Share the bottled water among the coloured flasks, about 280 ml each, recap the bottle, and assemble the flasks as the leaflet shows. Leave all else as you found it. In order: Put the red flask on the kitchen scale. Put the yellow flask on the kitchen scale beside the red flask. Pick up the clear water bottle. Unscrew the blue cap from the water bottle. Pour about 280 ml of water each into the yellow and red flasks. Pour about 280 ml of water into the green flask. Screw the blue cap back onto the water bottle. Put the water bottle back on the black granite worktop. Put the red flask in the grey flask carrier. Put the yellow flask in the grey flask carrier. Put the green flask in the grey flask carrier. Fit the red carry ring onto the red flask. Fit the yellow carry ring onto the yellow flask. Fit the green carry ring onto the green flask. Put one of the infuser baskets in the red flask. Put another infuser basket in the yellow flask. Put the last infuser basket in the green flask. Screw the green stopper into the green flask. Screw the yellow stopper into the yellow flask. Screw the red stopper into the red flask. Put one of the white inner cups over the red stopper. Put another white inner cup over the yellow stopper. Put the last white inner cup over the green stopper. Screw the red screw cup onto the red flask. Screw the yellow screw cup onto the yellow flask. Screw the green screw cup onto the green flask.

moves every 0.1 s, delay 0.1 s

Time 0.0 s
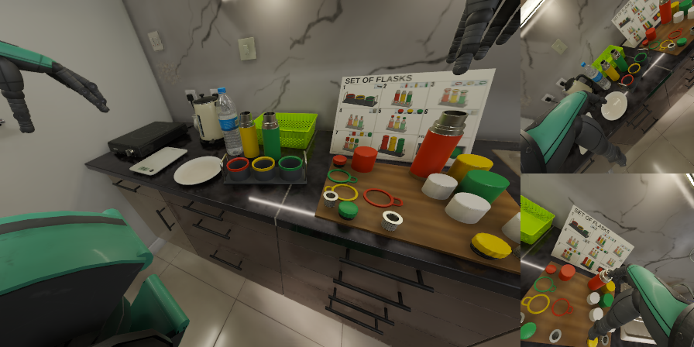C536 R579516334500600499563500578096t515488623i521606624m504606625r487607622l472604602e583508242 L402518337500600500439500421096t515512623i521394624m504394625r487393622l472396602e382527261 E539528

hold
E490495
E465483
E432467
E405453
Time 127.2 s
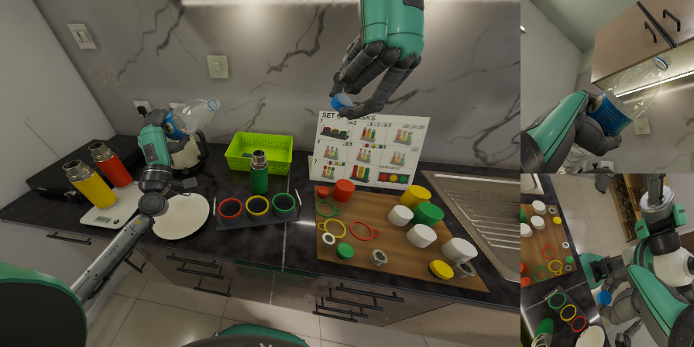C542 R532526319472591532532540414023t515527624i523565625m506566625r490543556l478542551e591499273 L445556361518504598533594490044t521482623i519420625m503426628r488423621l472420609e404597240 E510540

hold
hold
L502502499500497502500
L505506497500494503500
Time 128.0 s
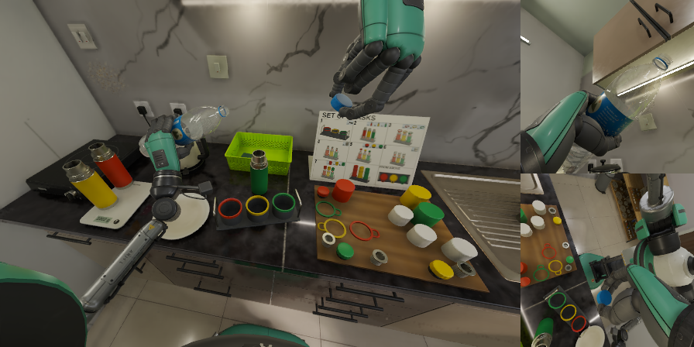C542 R532526319472591532532540414023t515527624i523565625m506566625r490543556l478542551e591499273 L448561360501506600527596494044t521482623i519420625m503426628r488423621l472420609e413602239 E510540

L513516496498484507500
L513516496499484507500
L513516496498484508500
L513517496498484508500
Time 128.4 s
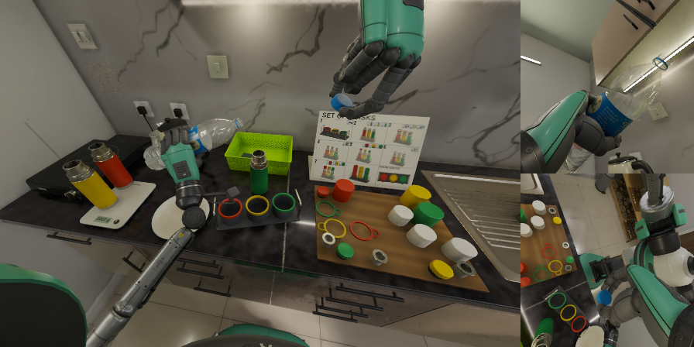C542 R532526319472591532532540414023t515527624i523565625m506566625r490543556l478542551e591499273 L452569358477507597519598498044t521482623i519420625m503426628r488423621l472420609e424607240 E510540

L513517496498484508500
Rt503520494i499489497 L513517496498484507500
L513516496498484507500e520504509
L513516496498485507500e514502514
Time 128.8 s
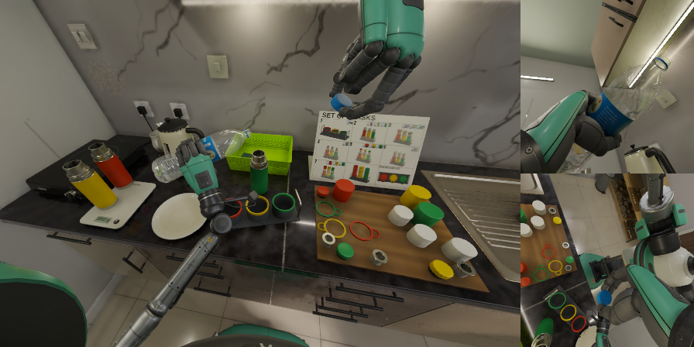C542 R532526319472591532532540414023t515527624i524565625m506566625r490543556l478542551e591499273 L457576356453505588509600499044t521482623i519420625m503426628r488423621l472420609e434609243 E510540

L512517497498485507500e512500517
L512516497498485507500e512500518
L510513498498487506500e511499516
L507510498498491504500e508499511
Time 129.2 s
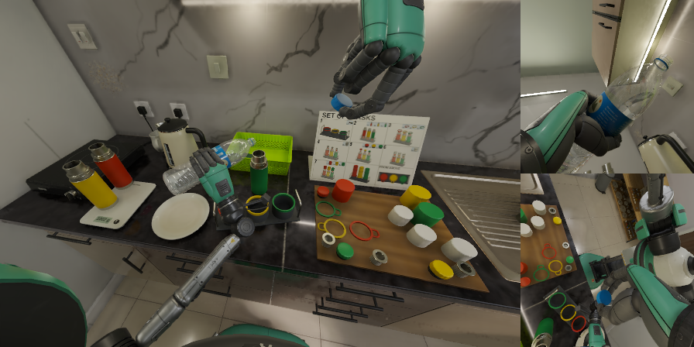C542 R532526319472591532532540414023t515527624i524565625m506565625r490543556l478542551e591499273 L461583354434501575499600498044t521482623i519420625m503426628r488423621l472420609e439609250 E510540

L504504499499495502500
L501501499
hold
hold
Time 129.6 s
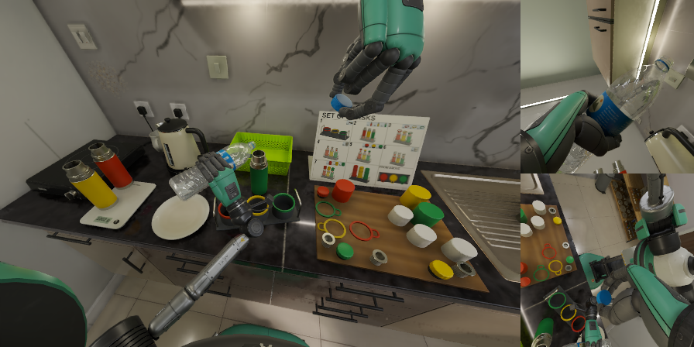C542 R532526319472591532532540414023t515527624i524565625m506565625r490543556l478542551e591499273 L462585353429500571496600497043t521482623i519420625m503427628r488423621l472420609e441609252 E510540

hold
hold
hold
hold
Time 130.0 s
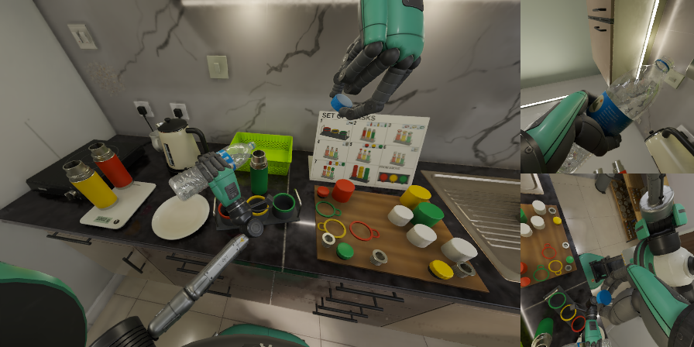C542 R532526319472591532532540414023t515527624i524565625m506565625r490543556l478542551e591499273 L462585353430500571496600497043t521482623i519420625m503427628r488423621l472420609e441609252 E510540

hold
hold
hold
hold
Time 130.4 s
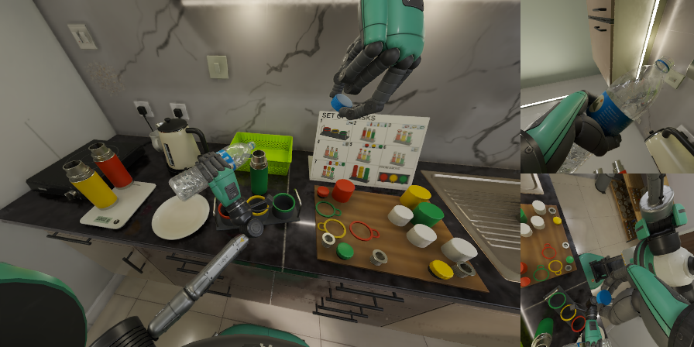C542 R532526319472591532532540414023t515527624i524565625m506565625r490543556l478542551e591499273 L462585353430500571496600497043t521482623i519420625m503427628r488423621l472421609e441609252 E510540

hold
hold
hold
hold
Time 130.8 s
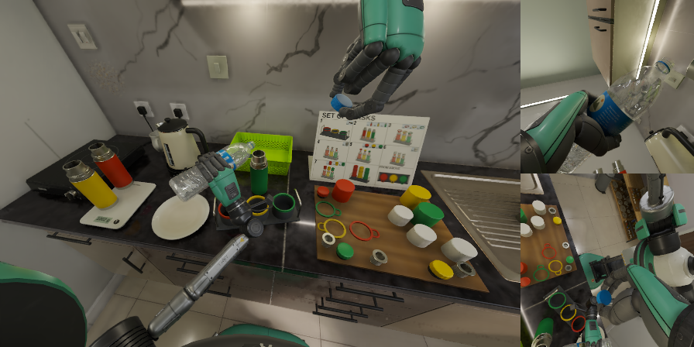C542 R532526319472591532532540414023t515527624i524565625m506565625r490543556l478542551e591499273 L462585353430500571496600497043t520482623i520420625m503427628r488423621l472420609e441609252 E510540

hold
hold
hold
hold
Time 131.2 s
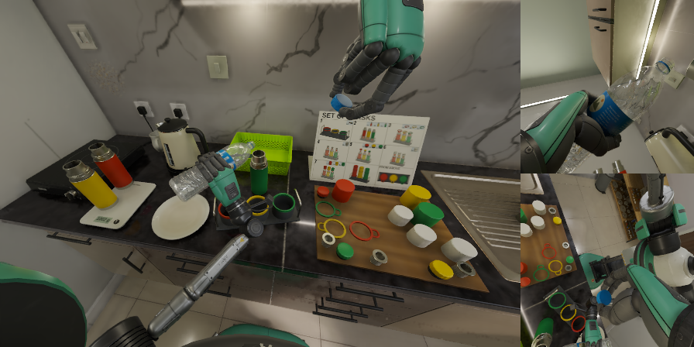C542 R532526319472591532532540414023t515527624i524565625m506565625r490543556l478542551e591499273 L462585353430500571496600497043t520482623i520420625m503427628r488423621l472421609e441609252 E510540

hold
hold
hold
hold
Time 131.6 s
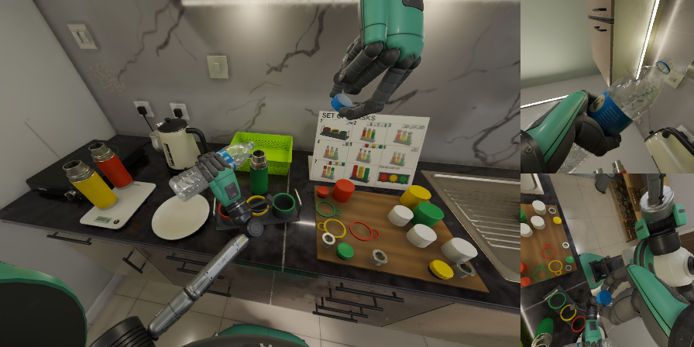C542 R532526319472591532532540414023t515527624i524565625m506565625r490543556l478542551e591499273 L462585353430500571496600497043t520482623i520420625m503427628r488423621l472421609e441609252 E510540

hold
Rt501519494m500492497
hold
hold
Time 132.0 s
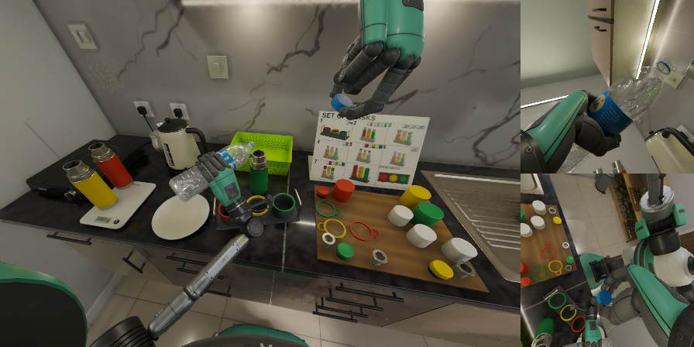C542 R532526319472591532532540414023t515527624i524565625m507566625r490543556l478542551e591499273 L462585353430500571496600497042t520481623i520420625m503428628r488424621l472420609e441609252 E510540

hold
Rt503520494m500491497
Lt500456484i500518497m502523492r500505499l501502500
hold
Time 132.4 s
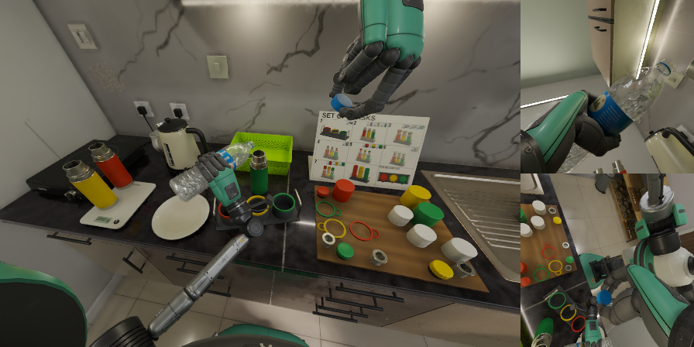C542 R532526319472591532532540414023t515528624i524565625m507566625r490543556l478542551e591499273 L462585353430500571496600497042t520481623i520420625m503428628r488424621l472420609e441609252 E510540

hold
hold
hold
hold
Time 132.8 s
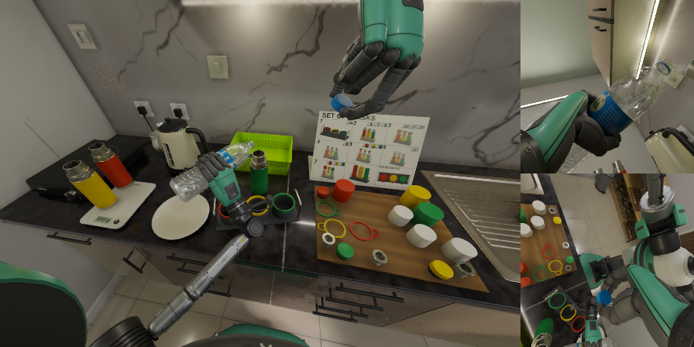C542 R532526319472591532532540414023t515528624i524565625m507566625r490543556l478542551e591499273 L462585353430500571496600497041t520481623i520421625m504428628r488425621l473421609e441609252 E510540

hold
hold
hold
hold
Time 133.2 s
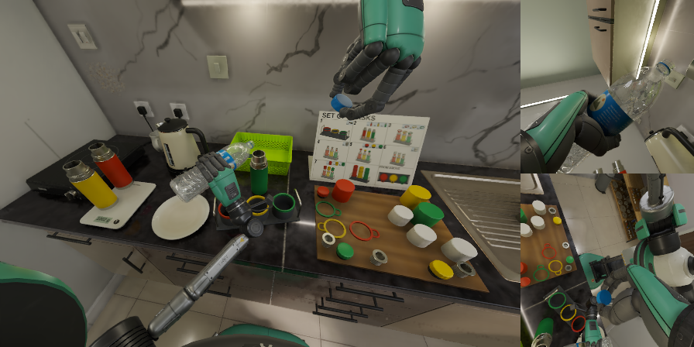C542 R532526319472591532532540414023t515528624i524565625m507566625r490543556l478542551e591499273 L462585353430500571496600497041t520481623i520421625m504429628r488425621l473421609e441609252 E510540

hold
hold
Li501518498r500505499l500502500
hold
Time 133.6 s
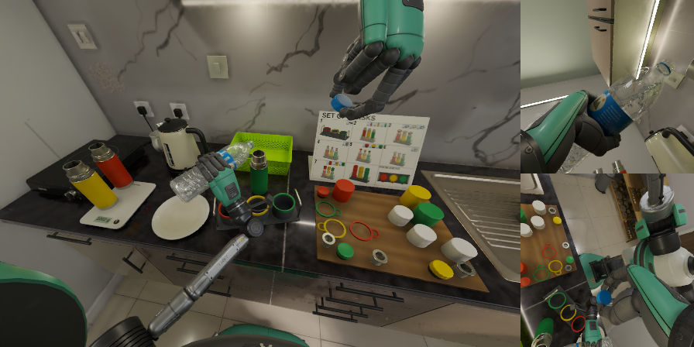C542 R532526319472591532532540414023t515528624i524565625m507566625r490543556l478542551e591499273 L462585353430500571496600497041t520481623i520421624m504429628r488425621l473421609e441609252 E510540

hold
hold
hold
hold
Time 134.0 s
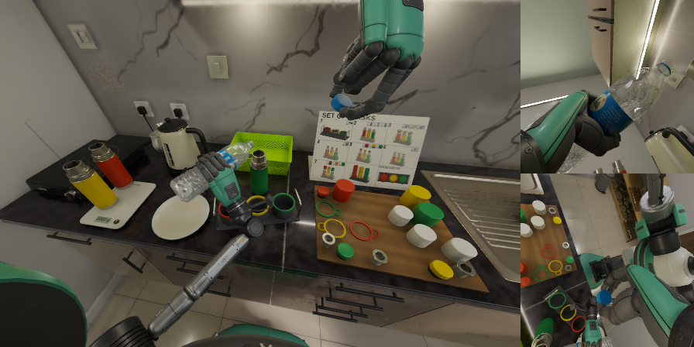C542 R532526319472591532532540414023t515528624i524565625m507566625r490543556l478542551e591499273 L462585353430500571496600497041t520481623i520421625m504429628r487426621l473422609e441609252 E510540

hold
hold
hold
Lt500456484m501522491l500503500
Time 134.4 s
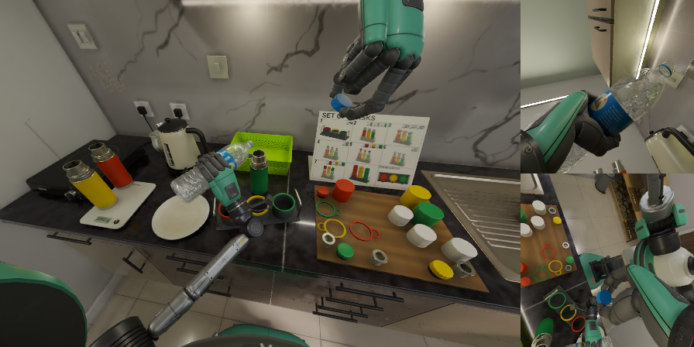C542 R532526319472591532532540414023t515528624i524565625m507566625r490543556l478542551e591499273 L462585353430500571496600497040t520480623i521421625m504429628r487426621l472422609e441609252 E510540

hold
Rt503519494i497489497
hold
hold
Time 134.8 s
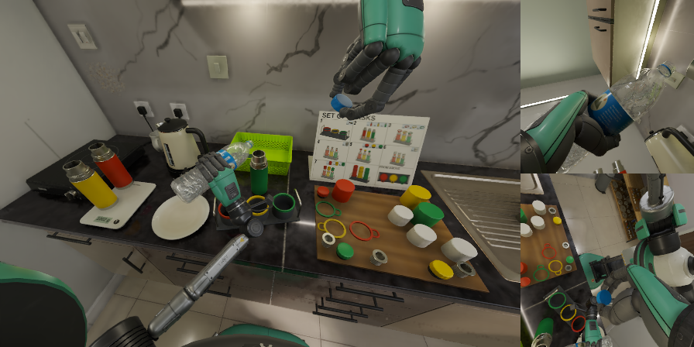C542 R532526319472591532532540414023t516527624i523566626m507566625r490543556l478542551e591499273 L462585353430500571496600497040t520480623i521421625m504430628r487427621l472422609e441609252 E510540

hold
Rt502521493m499491497
hold
hold
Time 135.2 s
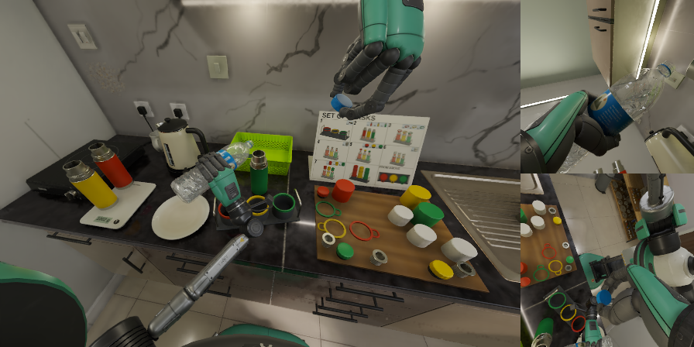C542 R532526319472591532532540414023t516528624i523566626m507566625r490543556l478542551e591499273 L462585353430500571496600497039t520480623i521421625m504430628r487427621l472422609e441609252 E510540

L500502499498504502500e488499500
L500504498497507504500
L499502498496506505500
Rt501520494i499487496 L499497499496504505500
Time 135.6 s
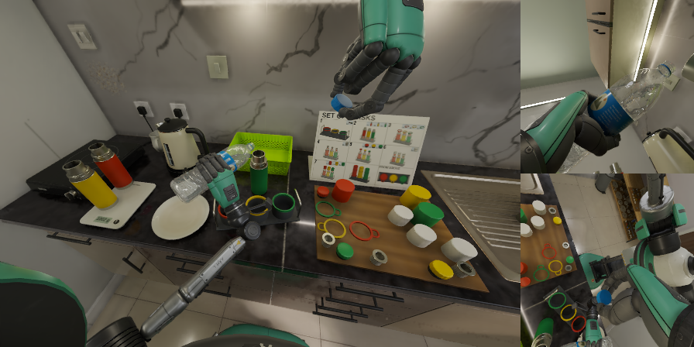C542 R532526319472591532532540414023t516528624i523566626m506566625r490543556l478542551e591499273 L462587353434499575492600494039t520480623i521421625m504430628r487427621l472422609e435609250 E510540

L500494500495502506500
L501492500495501506500
Rt501519494i498488496 L501493500496500504500
L500495500498500502500
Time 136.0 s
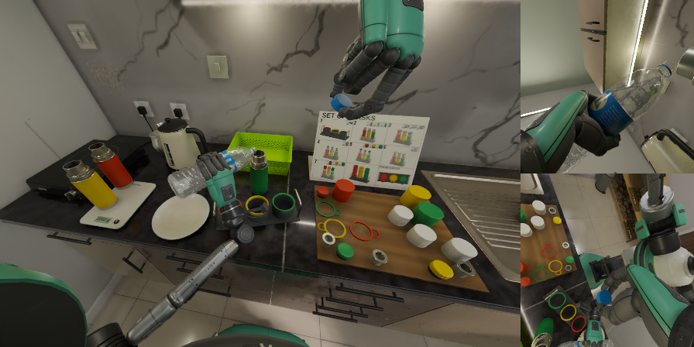C542 R532526319472591532532540414023t516528624i524566626m506566625r490543556l478542551e591499273 L463584353436499577484598488039t520480623i521421625m504430628r487427621l472422609e432609249 E510540

L500496500499500501500
L500497500499500501500
hold
L500498499
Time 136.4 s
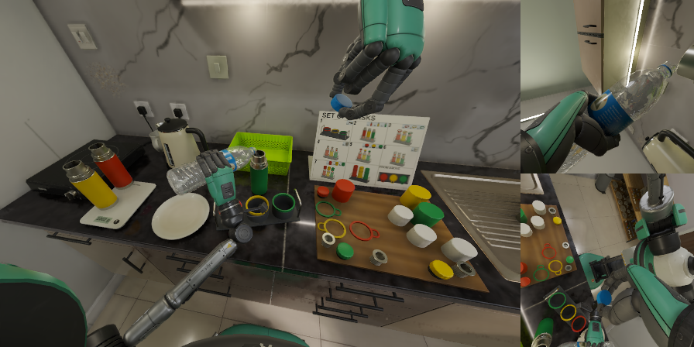C542 R532526319472591532532540414023t515528624i523566625m506566625r490543556l478542551e591499273 L463583353436499577482597486039t519480623i521421625m504430628r487427621l472422609e431608248 E510540

L500498499500500500500
hold
L500498500500500500500
hold
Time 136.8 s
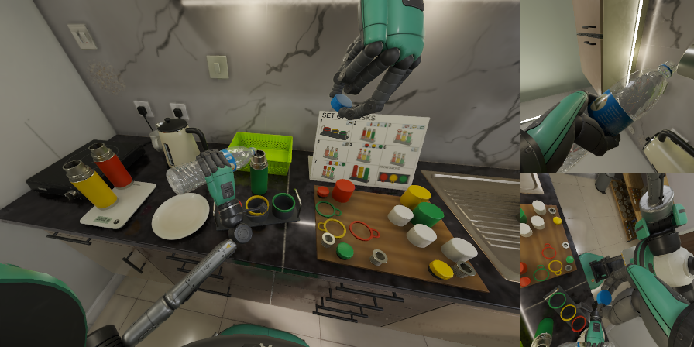C542 R532526319472591532532540414023t515528624i523566625m506566625r490543556l478542551e591499273 L462583353436499577481597486039t519480623i521421625m504430628r487427621l472422609e431608248 E510540

L500498500500500500500
hold
L500498500499500500500
hold
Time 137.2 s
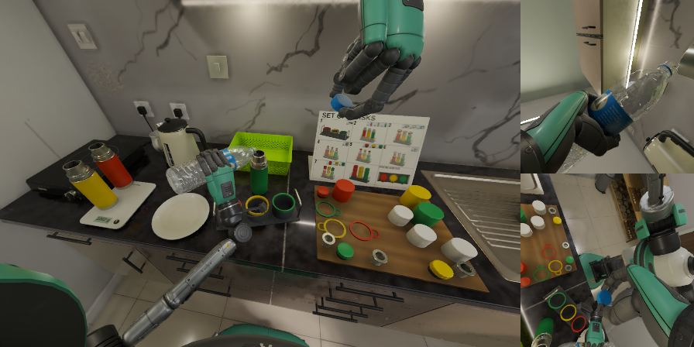C542 R532526319472591532532540414023t515528624i523566625m506566625r490543556l478542551e591499273 L462582353436499577480597486039t519480623i521421625m504430628r487427621l472422609e431608248 E510540

hold
hold
L501499499500500500500
hold
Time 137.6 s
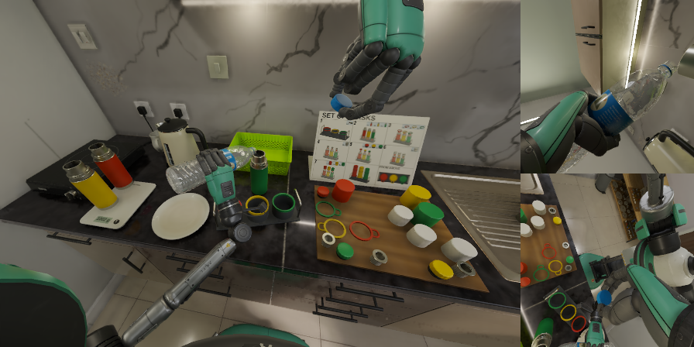C542 R532526319472591532532540414023t515528624i523566625m506566625r490543556l478542551e591499273 L462582353436499577480597485039t519480623i521421625m504430628r487427621l472422609e431608248 E510540

hold
L500498500500500500500
hold
L500499500500500500500
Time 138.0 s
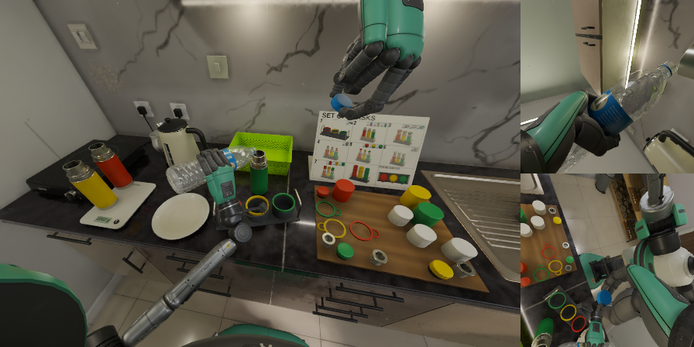C542 R532526319472591532532540414023t515528624i523566625m506566625r490543556l478542551e591499273 L463582353436499577480597485039t519480623i521421625m504430628r487427621l472422609e431608248 E510540

Rt501520494i499489497 L500499500
hold
L500498500500500500500
hold
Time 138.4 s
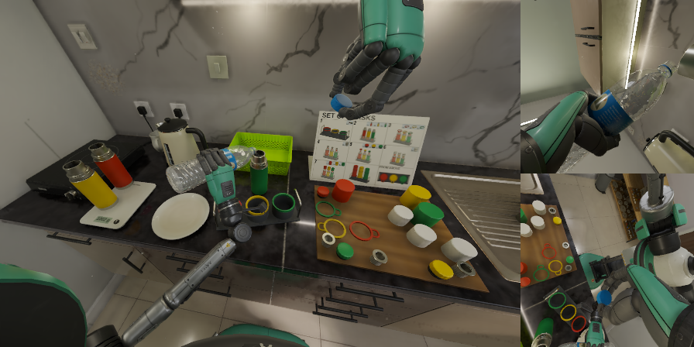C542 R532526319472591532532540414023t515528624i524565625m506566625r490543556l478542551e591499273 L463582353436499577479597485039t519480623i521421625m504430628r487427621l472422609e431608248 E510540

hold
Rt502518495 L500499499500500500500
hold
hold
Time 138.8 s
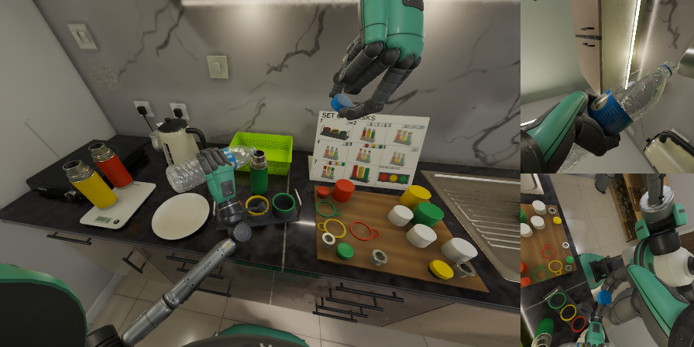C542 R532526319472591532532540414023t514527624i524565625m506566625r490543556l478542551e591499273 L463582353436499577479596484039t519480623i521421625m504430628r487427621l472422609e431608248 E510540

L500499500499500500500
hold
Rt502518495i498491497m500492497
L500498500
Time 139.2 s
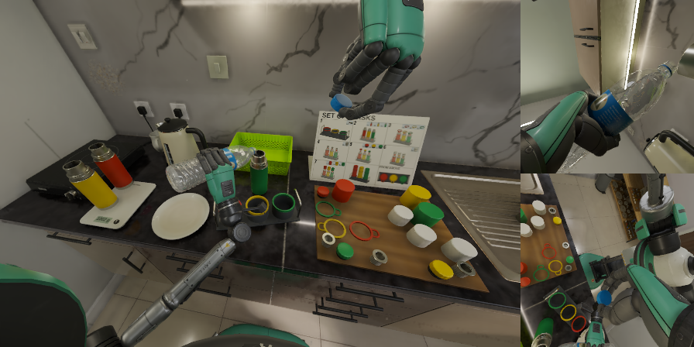C542 R532526319472591532532540414023t514527624i524565625m506566625r490543556l478542551e591499273 L463582353436499577479596483039t519480623i521421625m504430628r487427621l472422609e431608248 E510540

L500498500500500500500
hold
Rt502519494i499490497m500491496
Rt502520494 L501499499500500500500
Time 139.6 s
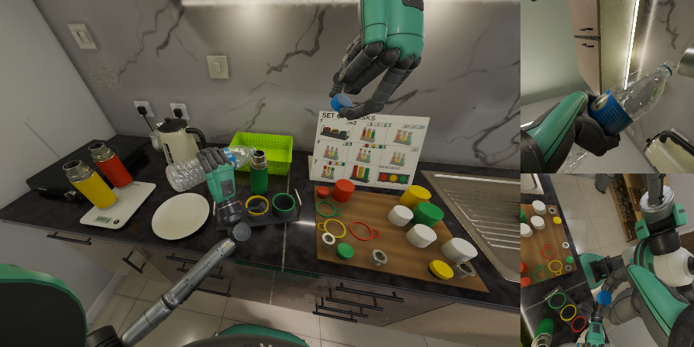C542 R532526319472591532532540414023t514527624i523565625m506566625r490543556l478542551e591499273 L463581354436499577478596483039t519480623i521421625m504430628r487427621l472422609e431608248 E510540

Ri499489497
Rt503521494i498489497m500490497
Rt503522493 L500499500500500500500
hold
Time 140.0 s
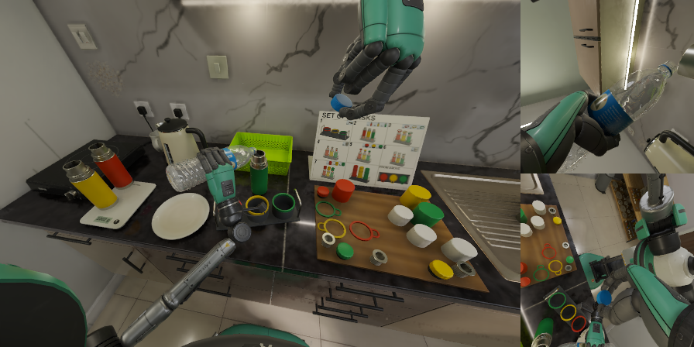C542 R532526319472591532532540414023t515527624i524565625m507566625r490543556l478542551e591499273 L463581353436499577478596483039t519480623i521421625m504430628r487427621l472422609e431608248 E510540

Rt503521494m499490496
Rt503519494
hold
Rt502518495i499490497m500491497
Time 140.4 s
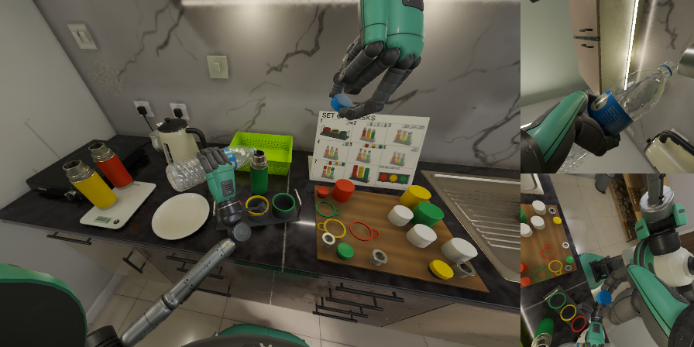C542 R532526319472591532532540414023t515527624i523565625m506566625r490543556l478542551e591499273 L463581353436499577478596483039t519480623i521421625m504430628r487427621l472422609e431608248 E510540

L500499500
hold
hold
L500499499500500500500
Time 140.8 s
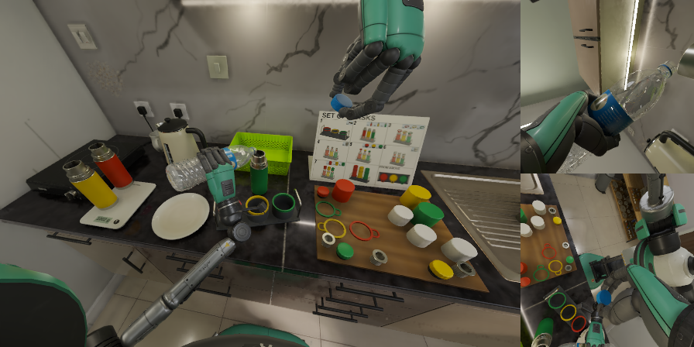C542 R532526319472591532532540414023t515527624i524565625m507566625r490543556l478542551e591499273 L463581354436499577478596483039t519480623i521421625m504430628r487427621l472422609e431608248 E510540

Rt501518495m499492497
Rt501517495 L500499500
L500498500
Rt502517495 L500498500499500500500
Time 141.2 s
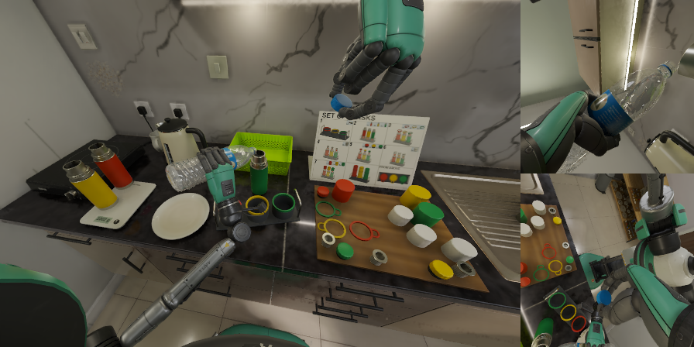C542 R532526319472591532532540414023t515527624i524565625m506566625r490543556l478542551e591499273 L463581354436499577477596483039t519480623i521421625m504430628r487427621l472422609e431608248 E510540

hold
hold
L500499500500500500500
hold
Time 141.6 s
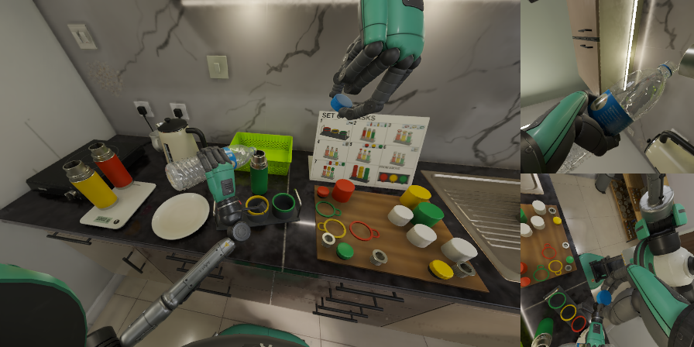C542 R532526319472591532532540414023t515527624i524565625m506566625r490543556l478542551e591499273 L463580354436499577477596482039t519480623i521421625m504430628r487427621l472422609e430608248 E510540

hold
L500499500500500501500
hold
hold
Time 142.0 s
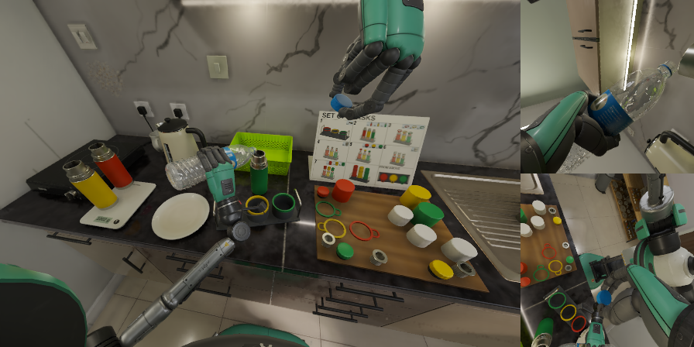C542 R532526319472591532532540414023t515527624i524565625m506566625r490543556l478542551e591499273 L463580354436499577476595482039t519480623i521421625m504430628r487427621l472422609e430608248 E510540

hold
L501498500
L501498500499500500500
hold
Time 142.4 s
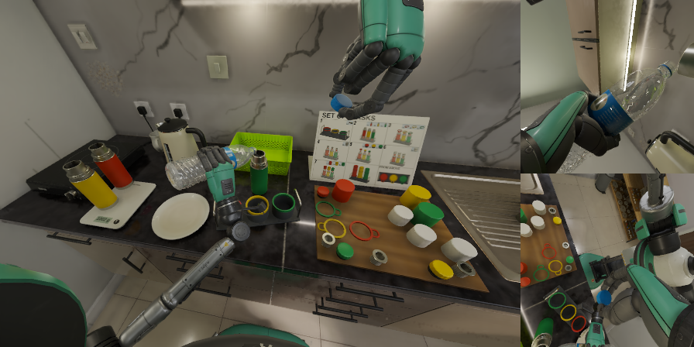C542 R532526319472591532532540414023t515527624i524565625m506566625r490543556l478542551e591499273 L463580354436499577476595482039t519480623i521421625m504430628r487427621l472422609e430608248 E510540

L500499499
L500498499500500500500
hold
L500499500500500501500
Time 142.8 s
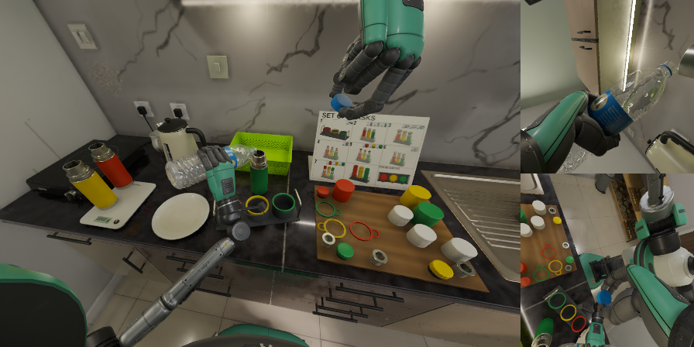C542 R532526319472591532532540414023t515527624i524565625m506566625r490543556l478542551e591499273 L463580354436499577475595481039t519480623i521421625m504430628r487427621l472422609e430608248 E510540

L500499500
L500498500
L500498500499500500500
L500498500
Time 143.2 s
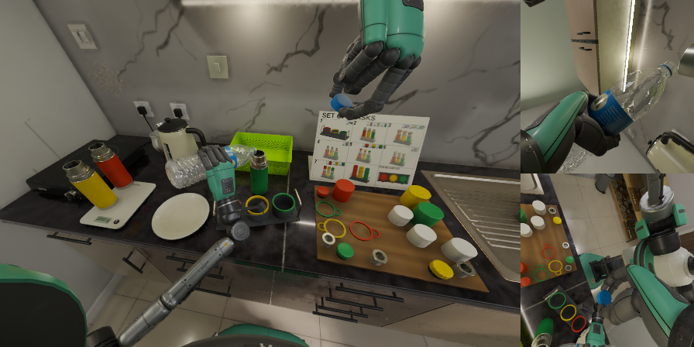C542 R532526319472591532532540414023t515527624i524565625m506566625r490543556l478542551e591499273 L463579354436499577474595480039t519480623i521421625m504430628r487427621l472422609e430608248 E510540

L500498500
L500498500500500500500
L500498500500500501500
hold
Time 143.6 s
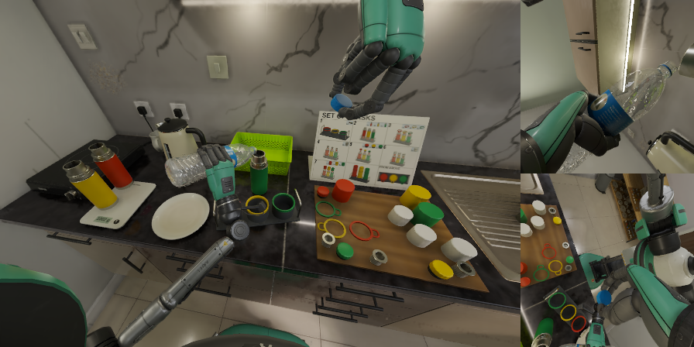C542 R532526319472591532532540414023t515527624i524565625m506566625r490543556l478542551e591499273 L463579354436499577474594480039t519480623i521421625m504430628r487427621l472422609e430608248 E510540

L500498500499500501500
L501498500
L501498500
L501498500500500500500
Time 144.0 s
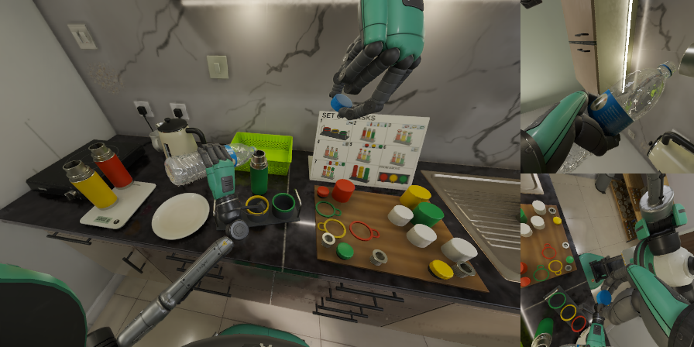C542 R532526319472591532532540414023t515527624i524565625m506566625r490543556l478542551e591499273 L463578354436499577472594479039t519480623i521421625m504430628r487427621l472422609e430608248 E510540

L500498500499500501500
L500498500
L500497500
L500497500500500500500
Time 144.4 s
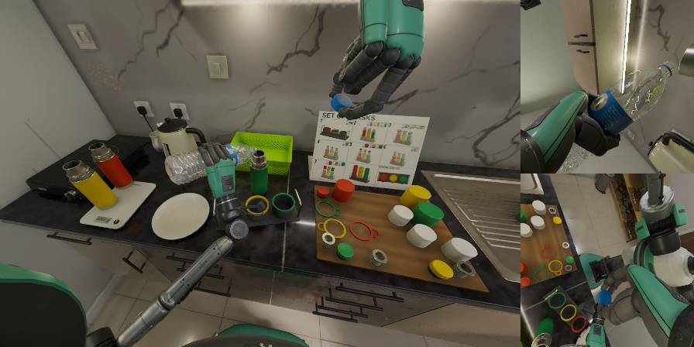C542 R532526319472591532532540414023t515527624i524565625m506566625r490543556l478542551e591499273 L464577354436499577471593478039t519480623i521421625m504430628r487427621l472422609e430608248 E510540

L500497500499500501500
hold
Rt503518495i498490497m500491496 L501498500499500501500
L501497500499500501500
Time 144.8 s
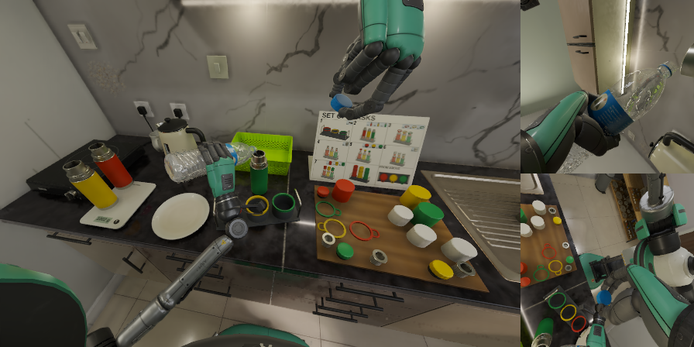C542 R532526319472591532532540414023t515527624i524565625m506566625r490543556l478542551e591499273 L464577354436499577470593477039t519480623i521421625m504430628r487427621l472422609e430608247 E510540

L501496500499500501500
Rt502520494 L500497500499500501500
Ri498489497 L500497500499500502500
L501496500
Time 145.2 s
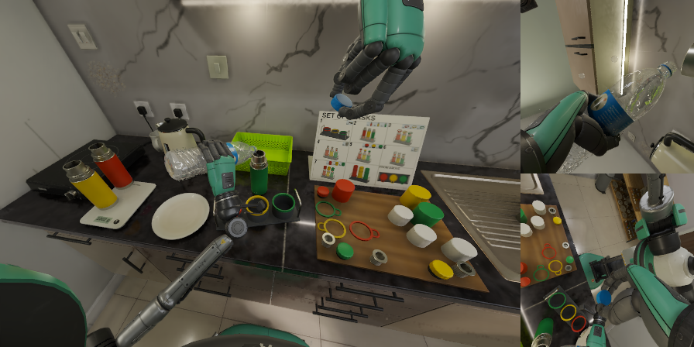C542 R532526319472591532532540414023t516527624i524565625m506565625r490543556l478542551e591499273 L464575354436499577468591475039t519480623i521421625m504430628r487427621l472422609e430608247 E510540

Rt501521494 L501496501499500501500
L501496501498500502500
L501496501
hold
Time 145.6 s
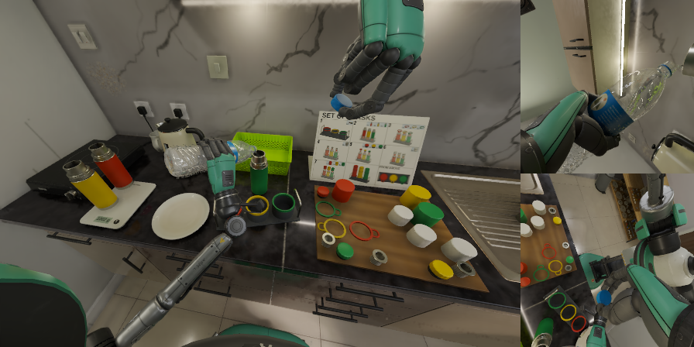C542 R532526319472591532532540414023t516527624i523566625m506565625r490543556l478542551e591499273 L464574355436499577466590473039t519480623i521421625m504430628r487427621l472422609e430608247 E510540

Rt501519494
hold
hold
hold
